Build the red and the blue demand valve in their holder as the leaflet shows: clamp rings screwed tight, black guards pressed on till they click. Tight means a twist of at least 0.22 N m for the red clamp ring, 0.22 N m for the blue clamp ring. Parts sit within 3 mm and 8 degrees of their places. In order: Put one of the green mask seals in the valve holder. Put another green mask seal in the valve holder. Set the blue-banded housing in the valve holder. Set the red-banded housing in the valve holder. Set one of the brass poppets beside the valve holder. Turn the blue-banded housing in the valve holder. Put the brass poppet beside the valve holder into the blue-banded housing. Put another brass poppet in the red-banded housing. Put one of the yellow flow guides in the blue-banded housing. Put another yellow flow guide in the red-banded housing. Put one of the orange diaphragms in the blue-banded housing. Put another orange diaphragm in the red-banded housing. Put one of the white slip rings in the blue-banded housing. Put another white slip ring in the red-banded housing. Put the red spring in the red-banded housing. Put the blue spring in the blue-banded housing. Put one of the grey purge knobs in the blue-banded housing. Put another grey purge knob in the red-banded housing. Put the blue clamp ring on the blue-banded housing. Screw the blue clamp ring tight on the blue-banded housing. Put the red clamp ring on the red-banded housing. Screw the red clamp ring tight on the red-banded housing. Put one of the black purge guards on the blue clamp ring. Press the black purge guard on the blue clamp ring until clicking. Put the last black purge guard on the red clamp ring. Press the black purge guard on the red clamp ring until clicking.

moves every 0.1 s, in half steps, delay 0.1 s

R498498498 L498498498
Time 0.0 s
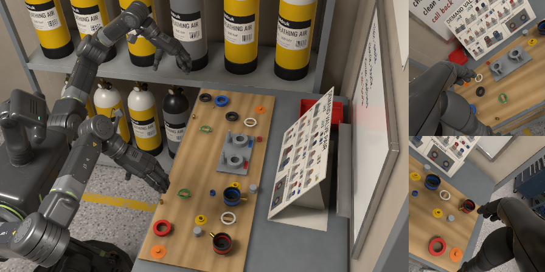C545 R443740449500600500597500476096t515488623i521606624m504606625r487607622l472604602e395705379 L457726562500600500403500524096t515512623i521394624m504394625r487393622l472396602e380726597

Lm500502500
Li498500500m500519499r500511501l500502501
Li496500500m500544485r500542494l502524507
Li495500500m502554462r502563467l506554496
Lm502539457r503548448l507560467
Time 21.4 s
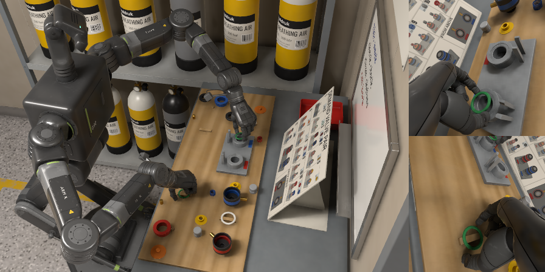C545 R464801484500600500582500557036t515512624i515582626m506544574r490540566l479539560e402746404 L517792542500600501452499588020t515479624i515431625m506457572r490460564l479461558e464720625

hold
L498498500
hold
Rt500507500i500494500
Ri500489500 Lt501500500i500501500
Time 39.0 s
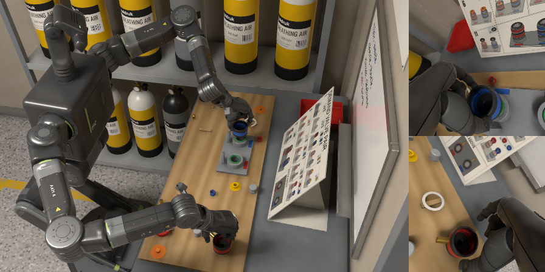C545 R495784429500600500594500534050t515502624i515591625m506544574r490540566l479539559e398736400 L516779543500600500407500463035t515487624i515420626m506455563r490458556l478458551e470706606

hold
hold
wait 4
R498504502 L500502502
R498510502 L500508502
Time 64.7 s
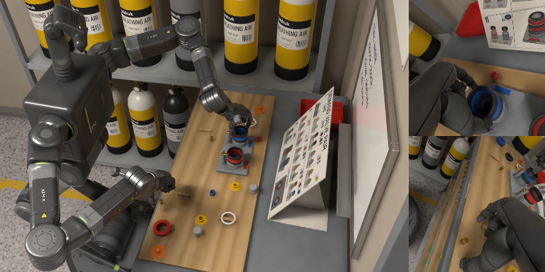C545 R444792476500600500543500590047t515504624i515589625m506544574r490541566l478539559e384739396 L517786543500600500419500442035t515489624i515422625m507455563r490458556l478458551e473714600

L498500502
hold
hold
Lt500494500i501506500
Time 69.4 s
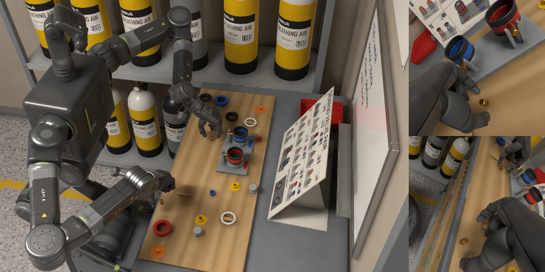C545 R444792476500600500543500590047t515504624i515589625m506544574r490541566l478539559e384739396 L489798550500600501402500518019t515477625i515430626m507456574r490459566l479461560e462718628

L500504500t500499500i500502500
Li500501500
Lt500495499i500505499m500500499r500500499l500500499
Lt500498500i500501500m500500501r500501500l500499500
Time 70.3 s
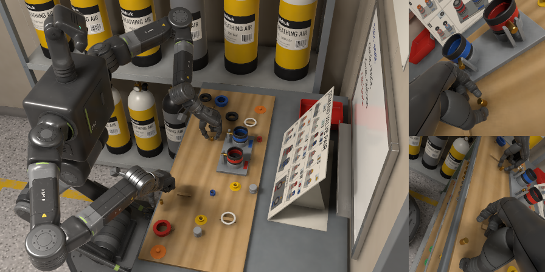C545 R444792476500600500543500590047t515504624i515589625m506544574r490541566l478539559e384739396 L489799550500600501402500518008t515471624i516438626m506457574r490460566l479461560e462719627

Lt500495500i501505500
Lt500495500
Lt500499500
Lt500499499i500504499m500500499r500500499l500500499
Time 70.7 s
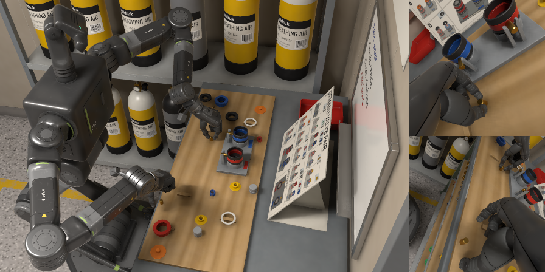C545 R444792476500600500543500590047t515504624i515589625m506544574r490541566l478539559e384739396 L489799550500600501402500518002t515466625i516442626m506457574r490460566l479461560e462719627

L498496502m500500498r500500498
L498490502t500498499i500503499l500499498
L500476500500504500500i500502499m500500498r500500498
L504460498500512500500
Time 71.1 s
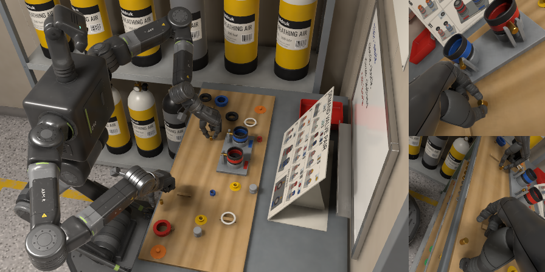C545 R444792476500600500543500590047t515504624i515589625m506544574r490541566l478539559e384739396 L489798550500600501402500518003t515467624i516443626m506456573r490460564l478461558e462719628

L514446496500520500500e484464520
Re500500500 L526436495500528500500e480458520
L544434489500534500500e482458514
L558440485500538500500
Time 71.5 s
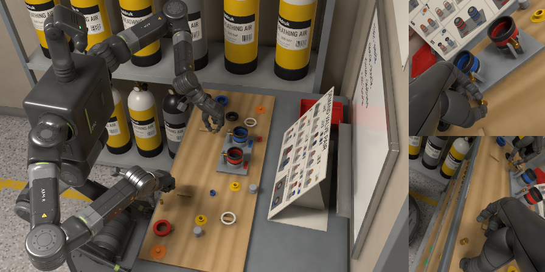C545 R444792476500600500543500590047t515504624i515589625m506544574r490541566l478539559e384739396 L493788549500600501406500533003t515467624i516443625m506456572r490460564l478460557e459713631

L570452482500538500500
L577462480498538500500
L575474480498536500500
L566490484500530500500
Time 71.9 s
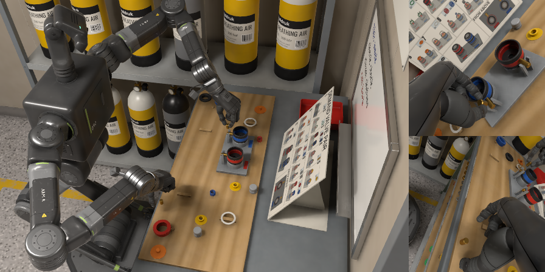C545 R444792476500600500543500590047t515504624i515589625m506544574r490541566l478539559e384739396 L507779545499600500417499556003t515467624i516443625m506456572r490460563l478460557e459708630

L550504489500524498500e517502474
L530512495500516498500
L512510498498510498500
L502504500
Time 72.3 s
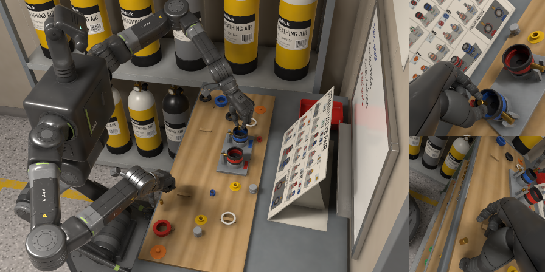C545 R445792476500600500543500590047t515504624i515589625m506544574r490541566l478539559e384740396 L516780543500600501427499568003t515467624i516443625m506456572r490460563l478460557e462708625

hold
hold
hold
R498504500t500505500i500495500 L500504500
R498510500t500510500i500489500 L500508498
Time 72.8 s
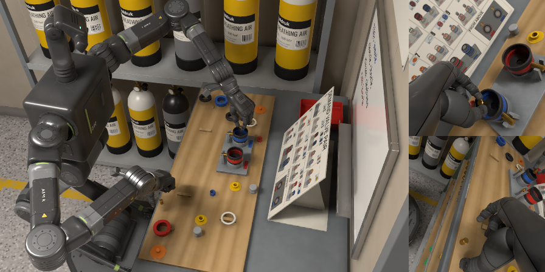C545 R444792476500600500543500590047t515504624i515589625m506544574r490541566l478539559e384739396 L517780543500600500427500569003t515467624i516443625m506456572r490460563l478460557e462709625

R498518500t500511500i500488500 L500512496
R498522502t500510500i500488500 L500514498
R498522502t500509500i500488500 L500518500
R496520500t500509500i500494500 L498518500
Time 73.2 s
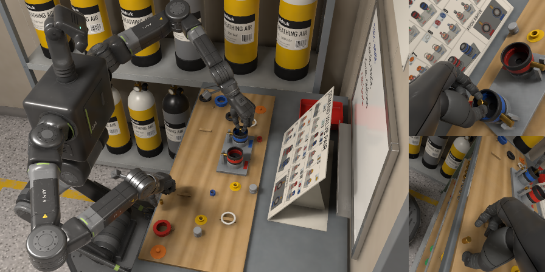C545 R444796476500600500543500590029t515516625i515575626m506544574r490541566l478539559e384741397 L517783542500600500427500569003t515467624i516443625m506456572r490460563l478460557e463710624

R498514500t500509500i500495500 L498514500
R498508500t500500499i500496499m500500499r500500499 L498510500
R498504500t500501500i500497500m500500501r500500501 L498508502
Rt500501500i500498500m500500501r500500501 L498506502
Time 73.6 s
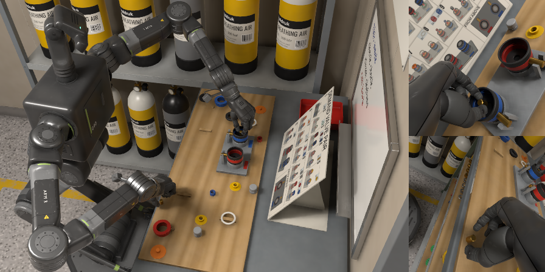C545 R444799476500600500543500590015t515525624i515567625m506544574r490541566l478539559e384742397 L517786542500600500427500569003t515467624i516443625m506456572r490460563l478460557e463712624

Rt500503500m500500499r500500499l501500499
Rt500501500m500500499r499500500l501500500
Rt500502500i500501500m499500500
Rt500501500m500500501r500500501
hold
Lt501499500i500501500
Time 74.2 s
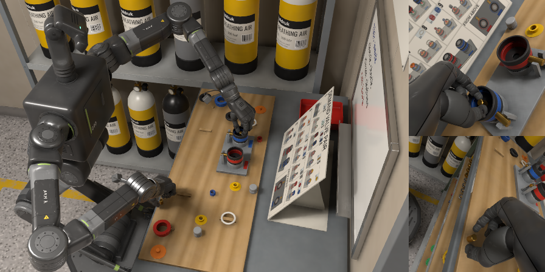C545 R444799476500600500543500590013t515527624i515566625m506544574r490540566l479539559e384742397 L517787542500600500427500569003t515467624i516443625m506456572r490460563l478460557e463712624

Lt500501500i500501500
Li500499500
Lt500502500i500498500
Li500497500
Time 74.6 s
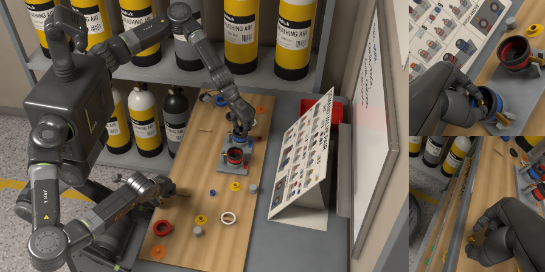C545 R444799476500600500543500590013t515527624i515567626m506544574r490540566l479539559e384742397 L517787542500600500427500569004t515469625i516443626m506456572r490460563l478460557e463712624

Li500496500
L498498500t500499500i499496500
hold
Li499496500
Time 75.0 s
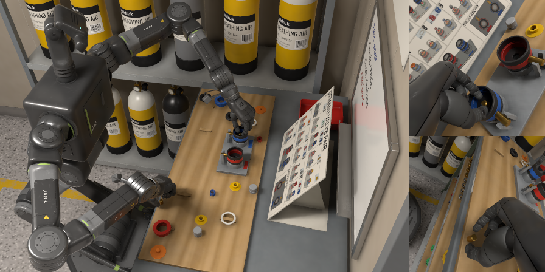C545 R444799476500600500543500590013t515527624i515567626m506544574r490540566l479539559e384742397 L517787542500600500427500569005t515469624i516441625m506456572r490460563l478460557e463712624

R500498502
Li499496501
hold
hold
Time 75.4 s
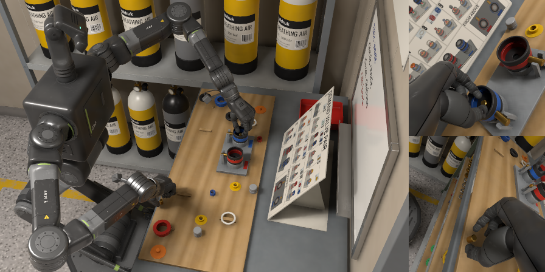C545 R444799476500600500543500590013t515527624i515567626m506544574r490540566l479539559e384742397 L517787542500600500427500569004t515467624i516440625m506456572r490460563l478460557e463712624

R498498500t500503500i500497500
Rt500505500i500495500 Lt499502500
Ri500495500 Li499496501
Rt500504500i500494500
Rt500504500i501494500
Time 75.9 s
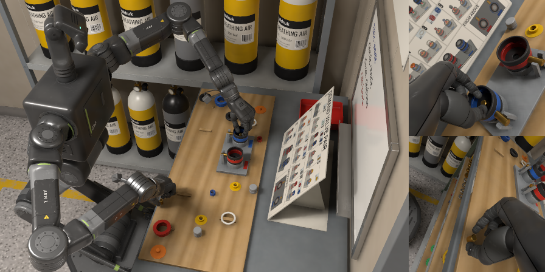C545 R444799476500600500543500590007t515531624i515562626m506544574r490540566l479539559e384742397 L517787542500600500427500569004t515467624i516439625m506456572r490460563l478460557e463712624

Rt500504500 Lt500503501
Rt500504500i500498500
Rt500502499i500497499m500500499r500500499
Rt500501499m500500498r500500498l500500499 L500498500t500503500
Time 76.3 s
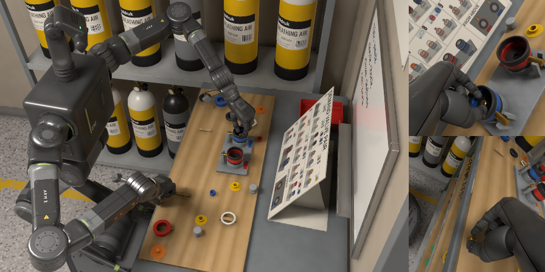C545 R444799476500600500543500590002t515534625i516559626m506544574r490540566l479539559e384742397 L517787542500600500427500569005t515467624i515439625m506456572r490460563l478460557e463712624

R500490500 L500490500
R500478502m500500498r500500498l500500498 L500480500t500504501
R506460504500506500500 L500460502500502500500t500503501
R516448510500512500500 L504442504t500499500e492476504
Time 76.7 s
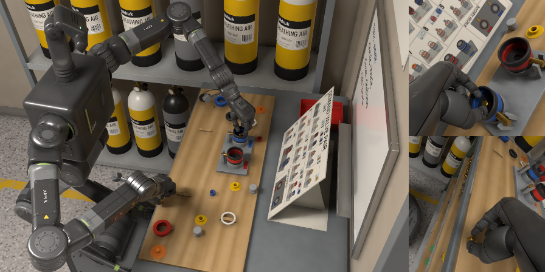C545 R444798476500600500543500590002t515533624i516557626m507544572r490540564l479539558e384742397 L517786542500600500427500569008t515470624i515437626m506456572r490460563l478460557e463712624

R537438525500520500500 L524426515500504500500i500500499m500500501r500500501l500500501e490472506
R561438540500524500500 L545422527500504500500i500501499m500500502r500500502
R579448552500528500500 L567432540500506500500t500499500i500501500
R589458556500528500500 L581450548500506500500t500499500m500500501l501500501
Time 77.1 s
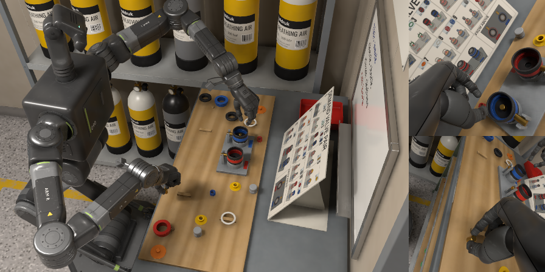C545 R451787480499600500554500584002t515533624i516557626m507544572r490540564l479539557e392739399 L522773545500600500429500570007t515469625i515438625m506456573r490460565l478460558e461707625

R593468558500528498500 L591466552500506500500m500500501r500500501
R595474558498528498500e599494554 L593476552500506500500
R591480558498528498500e593490558 L581490546l500501501
R591484556500528498500 L567500540500504498500
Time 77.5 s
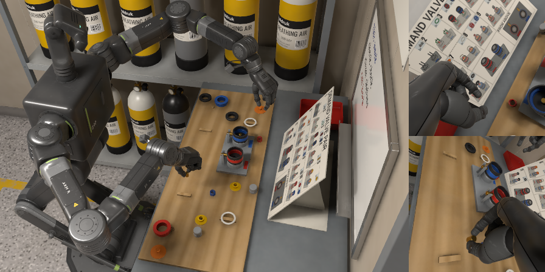C545 R470780492499600500569501572002t515533624i516557626m507544572r490540564l479539557e412739408 L540765555499600500432500573007t515469625i515438626m506456574r490460566l479460559e464711622

R593488556500528498500 L545508527
R595490558500528498500 L526510517502502498500
R593496558500528498500 L510506506
R591500556500528498500 L502502502
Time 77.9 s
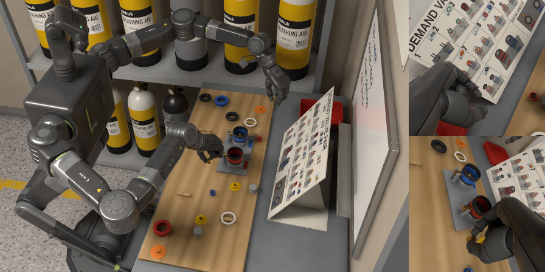C545 R489778504499600500582501558002t515533624i516557626m507544572r490540564l479539557e429738423 L550767561500600500434500575007t515469625i515438626m506456574r490460566l479461560e467715617

R581504548500526498500
R569508542500522498500
R547512527500514498500
R530512517500510498500
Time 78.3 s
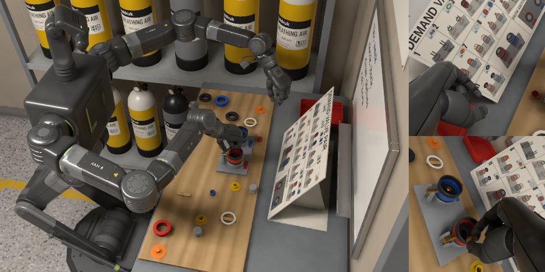C545 R506778514499600500591501542002t515533624i516557626m507544572r490540564l479539557e440738439 L551767562500600500434500575007t515469625i515438626m506456574r490460566l479461560e468716617

R512508504
hold
hold
hold
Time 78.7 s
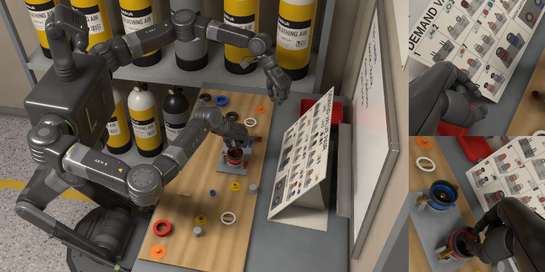C545 R510780517499600500592501538002t515533624i516557626m507544572r490540564l479539557e441739443 L551767561500600500434500575007t515469625i515438626m506456574r490460566l479461560e468716617

hold
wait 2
R498498496 L496496496
hold
R496496496
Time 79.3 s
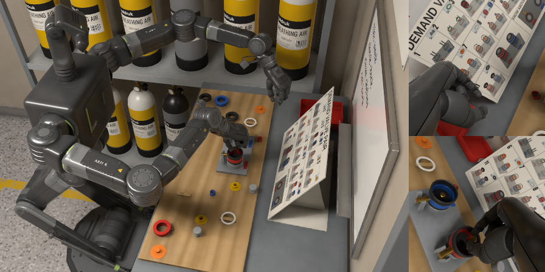C545 R510780517500600500592500538002t515533624i516557626m507544572r490540564l479539557e441739443 L551767561500600500434500575007t515469625i515438626m506456574r490460566l479461560e468716617

hold
hold
hold
R500502500
R502506500
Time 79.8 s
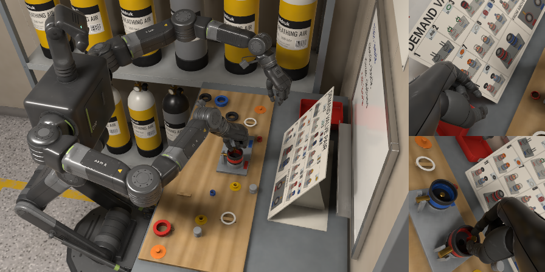C545 R510780516500600500592500538002t515533624i516557626m507544572r490540564l479539557e441739442 L551767561500600500434500575007t515469625i515438626m506456574r490460566l479461560e468716616

R500512500
R500516498e500502502
R498518498
R498516498
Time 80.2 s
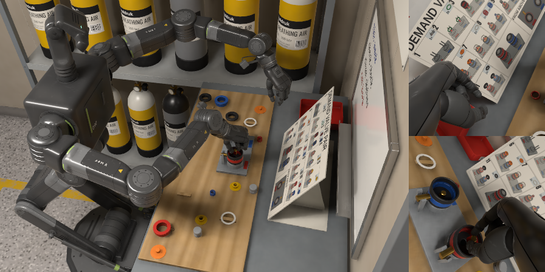C545 R511783517500600500592500538002t515533624i516557626m507544572r490540564l479539557e441740443 L551767561500600500434500575007t515469625i515438626m506456574r490460566l479461560e468716616

R496514498
R498512498
R498508498
R498506500
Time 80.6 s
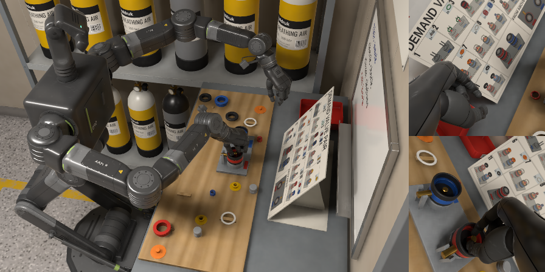C545 R511787516500600500592500538002t515533624i516557626m507544572r490540564l479539557e441741443 L551767561500600500434500575007t515469625i515438626m506456574r490460566l479461560e468716616

hold
hold
hold
Rt501501500i500499500
Rt501500500i500499500
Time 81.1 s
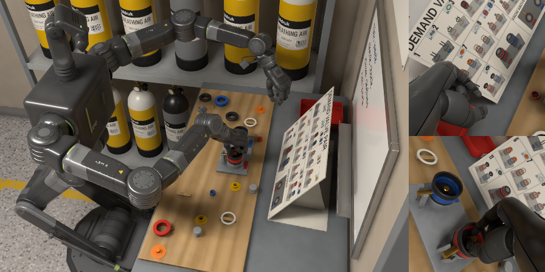C545 R511787517500600500592500538002t515533624i516557626m507544572r490540564l479539557e441742443 L551767561500600500434500575007t515469625i515438626m506456574r490460566l479461560e468716616

Rt500499500i500501500
Rt500498500i500502500
Rt500498500i500503500
hold
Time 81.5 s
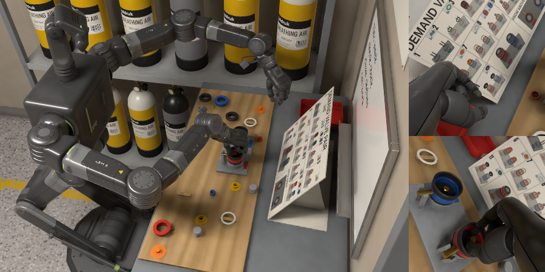C545 R511787517500600500592500538004t516532624i516558626m507544572r490540564l479539557e441742443 L551767561500600500434500575007t515469625i515438626m506456574r490460566l479461560e468716616

Rt499501500i499503500
hold
R498498498i499503500
hold
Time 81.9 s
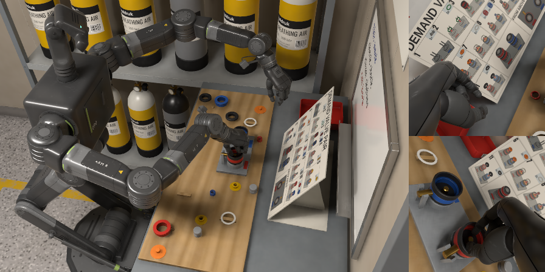C545 R511787517500600500592500538005t515532624i516560625m507544572r490540564l479539557e441742443 L551767561500600500434500575007t515469625i515438626m506456574r490460566l479461560e468716616

hold
Rt500499500i499503500
hold
Lt500502500i500498500
Ri499503501 Lt500508500i500493500
Rt501498500 Lt500508500i500492500
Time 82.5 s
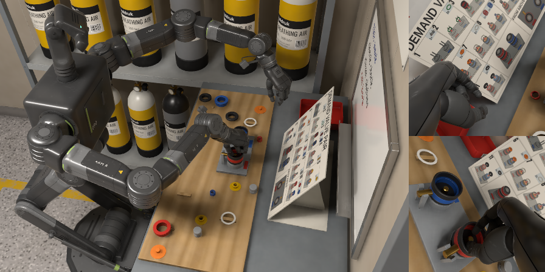C545 R511787516500600500592500538004t515533624i516560625m507544572r490540564l479539557e441742443 L551767561500600500434500575007t515469625i515437626m506456574r490460566l479461560e468716616

Ri499503501
Ri499503501
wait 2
Rt500497501
R498496498i499503501 L496496498
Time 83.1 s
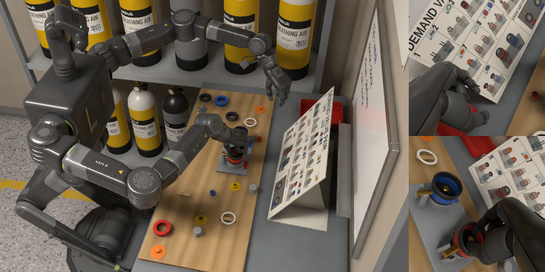C545 R511787516500600500592500538005t515533624i515561626m507544571r490540564l479539557e441742443 L551767561500600500434500575019t515477625i515430626m506456574r490460566l479461560e468716616

R498490498 L494496492
R496480496 L488496484
R490466488 L479496467e500488496
R483460474t500501500i500501499 L469496451e500484494
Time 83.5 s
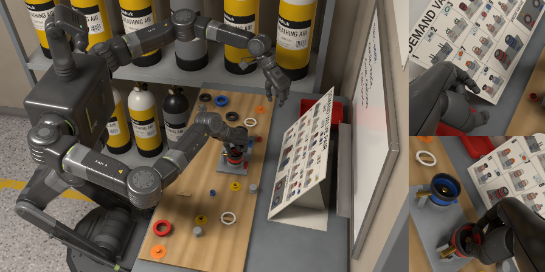C545 R511785516500600500592500538008t515530625i515563627m507544571r490540564l479539557e441741443 L550767559500600501434500575019t515477625i515430626m506456574r490460566l479461560e468715616

R467466445i500499499m500500502r500500501l500500501 L456496431e502482490
R454478417r500500502l500500502 L448496419500502500500e504478484
R442490399i500499500 L444500411
R441494397m500500501 L442498407
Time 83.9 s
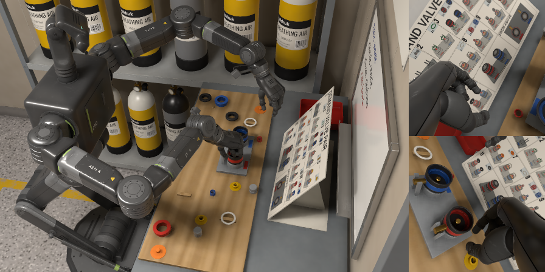C545 R504779504500600500592500538007t515531625i515562626m507544573r490540565l478539559e436739433 L542767546500600501434499575019t515477625i515430626m506456574r490460566l479461560e468711615

R441504397r500500501e426498416 L442504407
R442508401 L444508411
R444512401 L444512413e509482454
R442516401 L442514411e507478448
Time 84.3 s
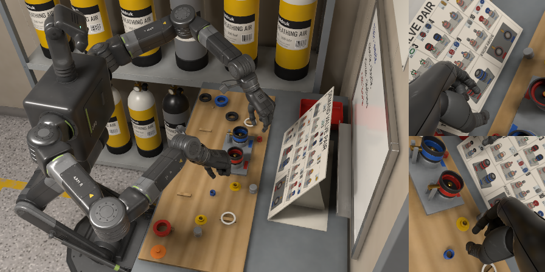C545 R493780483500600500592500538006t515531625i515562626m507544574r490540566l478539559e421738415 L530768527500600501434499575019t515477625i515430626m506456574r490460566l479461560e469707608

R444522401 L444516411e509484440
R446530407 L444522413e510490436
R456540423 L446532417500502500500e508496438
R465544441 L448538419e508500430
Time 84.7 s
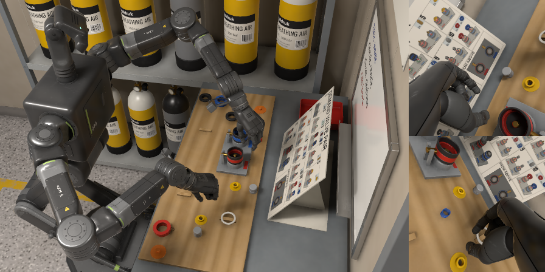C545 R482786464500600500592500538006t515531625i515562626m507544574r490540566l478539559e403739403 L520773509500600501434499575019t515477625i515430626m506456574r490460566l479461560e471703597

R479540465 L454552427e508510430
R488530486 L458562435e508520432
R496516498 L469566451e507526448
L479564469e509544466
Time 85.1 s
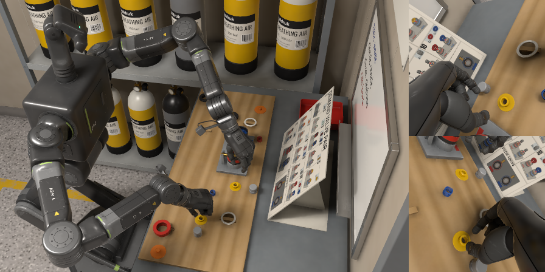C545 R478793457500600500592500538006t515531625i515562626m507544574r490540566l478539559e394740399 L511784494500600501435499576019t515477625i515430626m506456574r490460566l479461560e472705583

L488550486e508544488
L494532496e506534498
L498514502e504522502
L498504502e502510500
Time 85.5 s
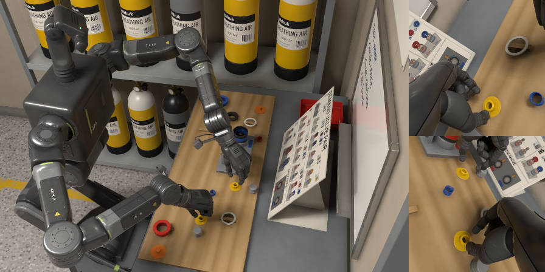C545 R478794457500600500592500538006t515531625i515562626m507544574r490540566l478539559e394741399 L509793491500600501435499576019t515477625i515430626m506456574r490460566l479461560e474712579

Le500502500
hold
hold
hold
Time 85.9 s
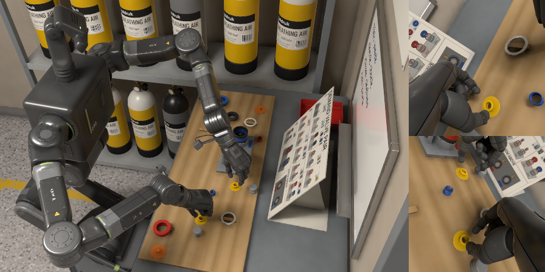C545 R478794457500600500592500538006t515531625i515562626m507544574r490540566l478539559e394741399 L509794491500600501435499576019t515477625i515430626m506456574r490460566l479461560e474713579

hold
R500498506 L500498506
hold
hold
hold
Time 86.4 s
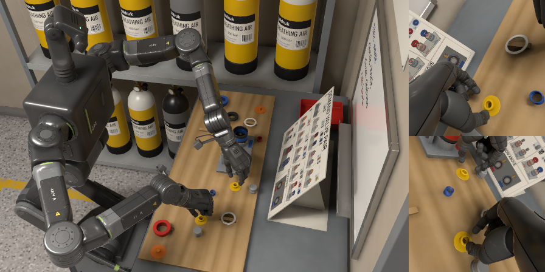C545 R479794458500600500592500538006t515531625i515562626m507544574r490540566l478539559e395741400 L509794491500600501435499576019t515477625i515430626m506456574r490460566l479461560e474714580

L500504502
L500510502
L498518502
L498520502
L498522504
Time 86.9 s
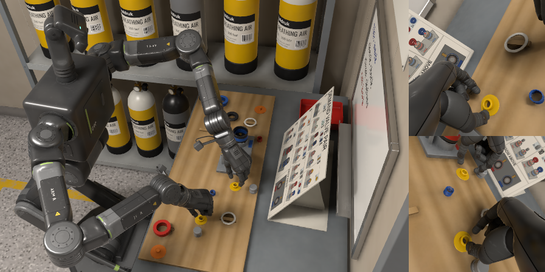C545 R479794457500600500592500538006t515531625i515562626m507544574r490540566l478539559e395741400 L509796491500600501435499576019t515477625i515430626m506456574r490460566l479461560e474715579

L498520504
L498514502
L498510502
hold
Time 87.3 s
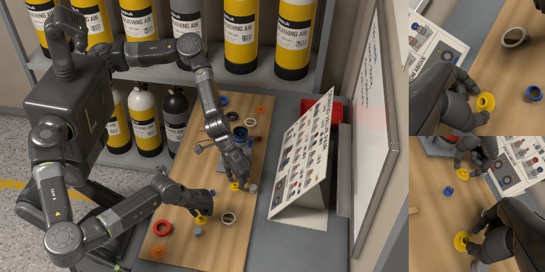C545 R479794457500600500592500538006t515531625i515562626m507544574r490540566l478539559e395741400 L509800491500600501435499576019t515477625i515430626m506456574r490460566l479461560e475718579

hold
hold
Lt500496500i499504500
Lt500494500i500509500
Lt500494500i500506500
